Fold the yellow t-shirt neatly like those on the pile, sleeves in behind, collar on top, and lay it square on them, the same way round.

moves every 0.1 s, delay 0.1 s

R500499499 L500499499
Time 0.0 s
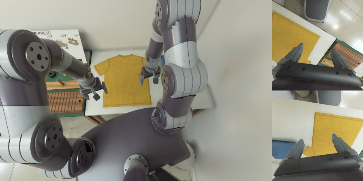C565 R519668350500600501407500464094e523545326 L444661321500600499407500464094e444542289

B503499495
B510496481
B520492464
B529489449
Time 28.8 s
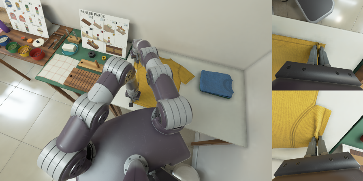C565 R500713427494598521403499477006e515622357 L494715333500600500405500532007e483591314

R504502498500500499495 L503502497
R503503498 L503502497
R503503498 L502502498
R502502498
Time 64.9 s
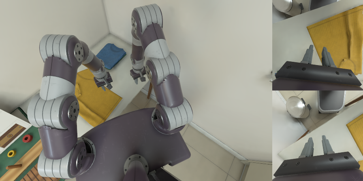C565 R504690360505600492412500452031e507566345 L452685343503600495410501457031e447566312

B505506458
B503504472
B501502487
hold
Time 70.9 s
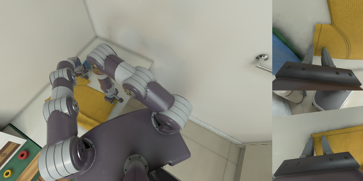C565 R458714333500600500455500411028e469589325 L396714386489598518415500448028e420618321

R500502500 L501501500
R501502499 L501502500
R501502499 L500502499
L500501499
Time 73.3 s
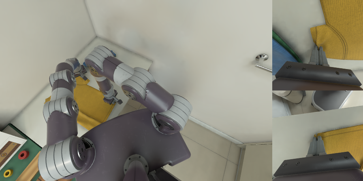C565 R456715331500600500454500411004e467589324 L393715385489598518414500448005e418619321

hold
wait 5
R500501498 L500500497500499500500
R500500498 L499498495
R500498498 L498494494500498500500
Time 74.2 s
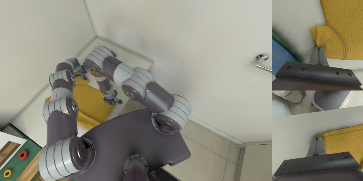C565 R456715331500600500454500411004e467589323 L393715385489598518415500447005e418618321

R500497497 L499491494500497500500
R500495496 L498488494500497500500
R500494496500500499500 L498487492500496500500
R499493496 L497485490501495499500
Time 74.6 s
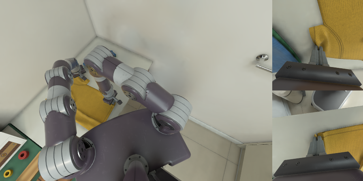C565 R456713330500600500454500411004e467587322 L392712383489598518417501444004e417610321

R498493495 L496485488501493499500
R498493494 L494483486500492499500
R498492493 L493482484500492499500
R498492493 L492482483501491499500
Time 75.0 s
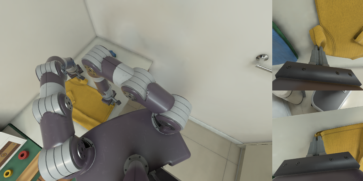C565 R455710328501600500454501411004e466584320 L389705377488598518423503436004e415599319

R497491492 L492482481500491499500
R497491491499500499500 L491480480500489499500
R497491491 L490479478501488498500
R496490490 L490479477501487498500
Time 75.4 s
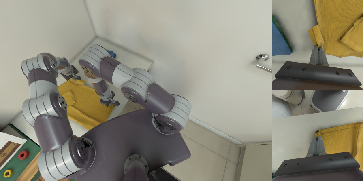C565 R453707324502600499454500411004e466581317 L385697370487598518434505425004e412588316

R496490490 L489480476500487498500
R496492489500500499500 L489483476500487498500
R496495489 L488489475501486498500
R496498490 L488497475501486499500
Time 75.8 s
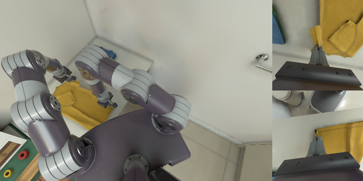C565 R451703320503600499454501411004e464578312 L380690360487598516450508414004e408578311

R497501490499499499500 L489504474501487499500
R497504490 L488509475501487498500
R496505489 L488512476501487498500
R496506490 L490514477500487499500
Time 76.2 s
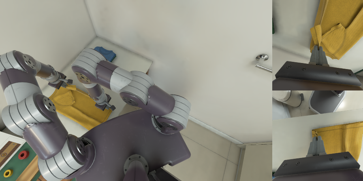C565 R449704316504600499455500411004e462580309 L374692349486598515469511406004e403578307

R497506491 L490514478501487499500
R498506491499500500500 L491514480501489499500
R498505492 L492513482501490499500
R498505493500500499500 L493514483500491499500
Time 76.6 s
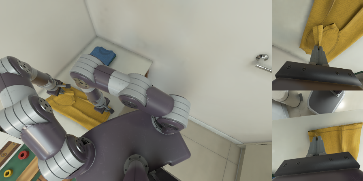C565 R447707312504600498455500411004e461583307 L370699341485598514486512402004e399582305

R498505494 L494514485500492499500
R498505495 L494512487501493500500
R499505495 L495512488501493500500
R500505495 L496511490500494500500
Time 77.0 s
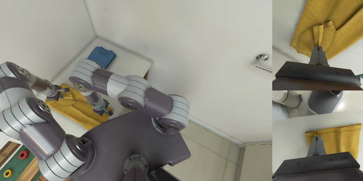C565 R446710310505600498455501411004e459585305 L366706334485598513500513401004e395586303

R499504496 L497510491500495500500
R499504497 L498509493501497500500
R500503497 L498508494501497500500
R500502498 L498506495500497500500
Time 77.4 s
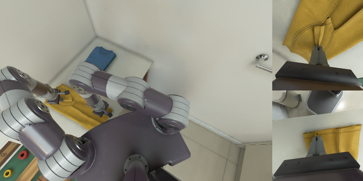C565 R445712308505600498455501411004e458587304 L365711331485598513506514401004e393590302

R500502498 L499504496500498500500
L500502497
hold
hold
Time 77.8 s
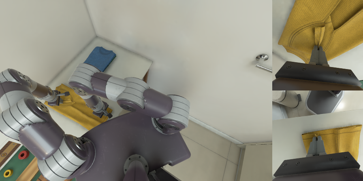C565 R445713308505600498455500411004e458588304 L364712330485598512507514401004e393592301

hold
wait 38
R501499500499500500540 L502499500498500500540
R501499500499500500540 L502498500495500499540
R502499500500500500540 L501498500494499499540
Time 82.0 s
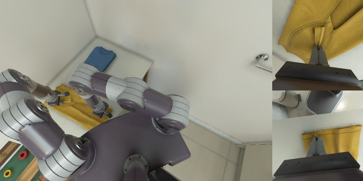C565 R445712308505600497455500411024e458588304 L364712330485598510507512401034e393592302

R502499499500500500516 L501498500493499500515
R501499499 L501498499493500500500
L501497499494500500500
hold
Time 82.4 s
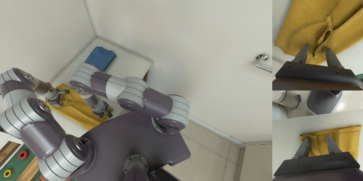C565 R445712308505600497455500411056e458588304 L364712330486599500508501400060e395593304

hold
hold
hold
R501499499501500500496 L501499499500500500503
R500499498501500500488 L501499499500500500505
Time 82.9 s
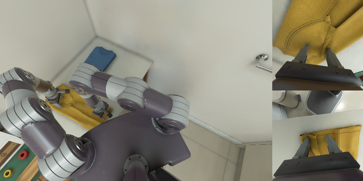C565 R445712308505600497455500411056e458588304 L364712330486599499508500400060e395593304

R499499497500500500500
R499500496500500500490 L501498498500500500504
R499500495
R499499494500500500489 L502497497500500500503
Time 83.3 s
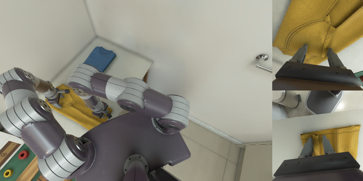C565 R444713306505600498455501411034e458588302 L364711329486599499508500400069e395593304

R498499493 L502496497
R497499492500500501492 L501496498
R497499492 L501493498
R497499491500500500500 L501490498
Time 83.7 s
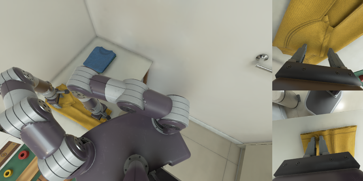C565 R443712304505600498455500411015e457588300 L364710329486599498508500400072e395591303

R496499490 L501488498
R496498489500500500505 L502486498500500500497
R497495491 L502485498500501500500
R498491495500500500505 L501485497500502500491
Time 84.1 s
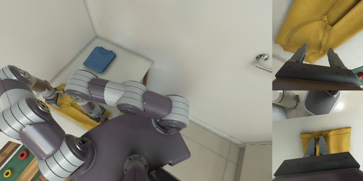C565 R441712299505600498455501411020e456588296 L365705328486599499508500400069e395586302

R499487498 L501486495500503500500
R500484499499500500504 L502486494500503500495
R499482500 L503487493500503500500
R498482502500500500503 L503487491500503500496
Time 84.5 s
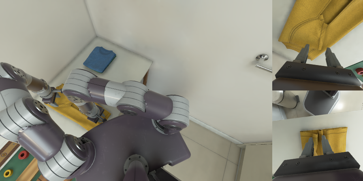C565 R440706299506600497455500411029e458582296 L365700326486599500504500400056e396581300

R497483503 L503488491500503500500
R498484503 L502490492500502500500
R499487503 L502492494500502500500
R499489503 L502493496
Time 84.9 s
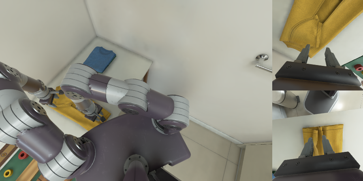C565 R438699300505600497455500411032e460577297 L365695323486599501500501400052e396576298

R499494502 L502496497
R500497501500500500503 L501498498500500500497
R501499500
hold
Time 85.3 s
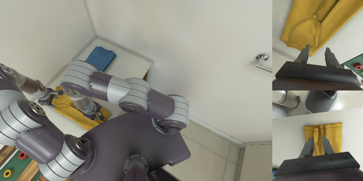C565 R438697301506600497455500411035e460576297 L365694322486599501499501400049e396575297

hold
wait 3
L501498501
hold
hold
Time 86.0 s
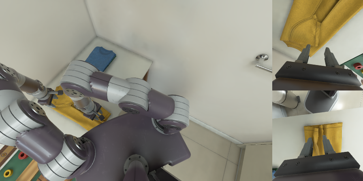C565 R438697301506600497455500411035e460576297 L365694322486599501499500400049e396575298

hold
R503501503499500501496
R506503507498501502490
R508505510497501503500
R509506512496501503492
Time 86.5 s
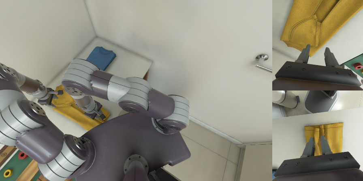C565 R439698303504600495454497411025e461576301 L365694322486599501499501400049e396575298

R509508512495501503500
R508511511494502503496
R507512508495501503500
R506513506497500502500
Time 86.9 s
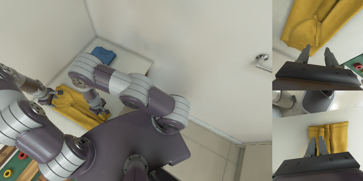C565 R442703308499599487453488413013e463580309 L365694322486599501499501400049e396575297

R504514503499500501500
R503514502
R503512501
R503509500
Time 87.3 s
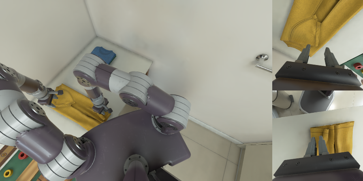C565 R443709310498599485453486413013e462586311 L365694322486599501499501400049e396575297

R501504500
hold
hold
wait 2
R501501499
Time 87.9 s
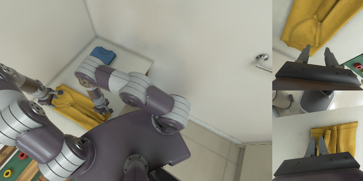C565 R444711310498599486453486413013e462587311 L365694322486599501499501400049e396575297

hold
R502501499
R502501499
R501501499
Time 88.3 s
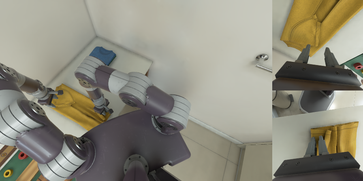C565 R444712310498599486453486413013e462588311 L365694322486599501499501400049e396575297

R501501499
R501501500
R501501500
R501501499
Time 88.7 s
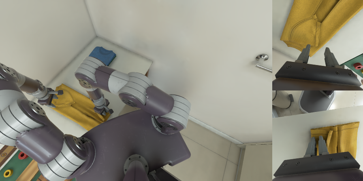C565 R444713310498599486453486413013e462589311 L365694322486599501499501400049e396575297

R501501499
R501500499500500500504
R501500500
R502500500500500500505
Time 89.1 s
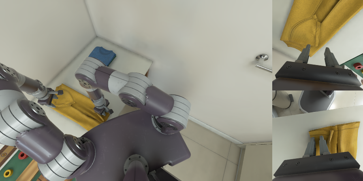C565 R443713310498599486453486413017e461589311 L365694322486599501499501400049e396575297

R502500500
R502500500500500500505
R502501501
R502501501500500500505
